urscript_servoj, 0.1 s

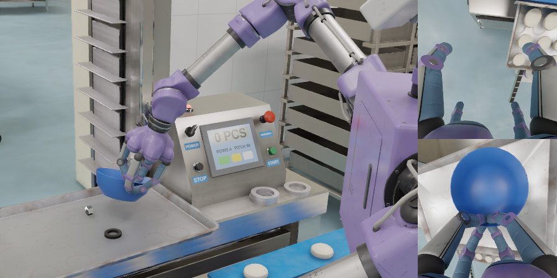R joints -35 133 104 -76 31 30, 602 -482 112, 35 0 -94, -91 23 -34, 3, tips 0 -12 177, 10 -1 177, -1 11 178, -12 -1 177. L joints 49 0 55 48 -131 138, 736 258 12, 0 0 -100, 0 -100 0, 195, tips 0 110 179, 110 0 179, 0 -110 179, -110 0 179. Camera 302 935 766, 7 -94 -33, -99 -9 5
servoj([-0.6132, 2.3185, 1.8222, -1.3212, 0.5345, 0.5150]) # right
rq_move(251) # right
set_thumb([0.000, -0.012, 0.177]) # right
set_index([0.010, -0.001, 0.177]) # right
set_middle([-0.001, 0.011, 0.178]) # right
set_ring([-0.012, -0.001, 0.177]) # right
servoj([0.8502, 0.0001, 0.9637, 0.8300, -2.2839, 2.4010]) # left
rq_move(0) # left
set_thumb([0.000, 0.110, 0.179]) # left
set_index([0.110, 0.000, 0.179]) # left
set_middle([0.000, -0.110, 0.179]) # left
set_ring([-0.110, 0.000, 0.179]) # left

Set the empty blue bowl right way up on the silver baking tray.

servoj([-0.6601, 2.3859, 1.8476, -1.5597, 0.5767, 0.6807]) # right
rq_move(255) # right
set_thumb([0.000, 0.011, 0.161]) # right
set_index([-0.022, 0.004, 0.152]) # right
set_middle([0.010, -0.016, 0.158]) # right
set_ring([0.009, -0.013, 0.162]) # right
servoj([0.8498, -0.0002, 0.9648, 0.8304, -2.2848, 2.4016]) # left
